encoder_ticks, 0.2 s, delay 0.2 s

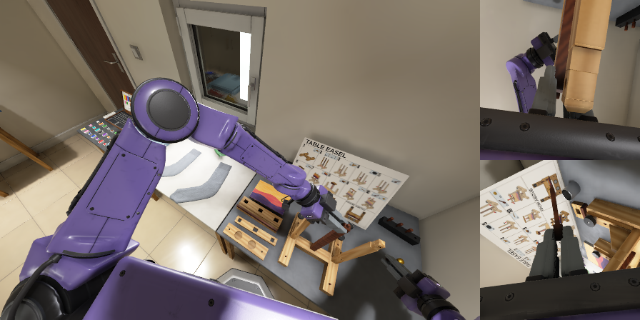R joints 124 32 -45 133 -90 95 -93, 319 -438 173, 81 13 -58, -58 34 -74, 10. L joints 124 -7 48 100 66 -31 -121, 341 -227 313, -25 -83 -50, 96 -29 1, 15. Torso joints 815. Base. Camera 124 19 787, 63 15 -76, 23 -97 0
3456,2417,1540,3562,1024,3134,986,10,3463,1969,2597,3186,2803,1698,671,15,815,0,0,2048

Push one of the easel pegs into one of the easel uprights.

3418,2602,1568,3575,770,3114,449,0,3467,1950,2589,3183,2798,1701,684,0,815,0,0,2048
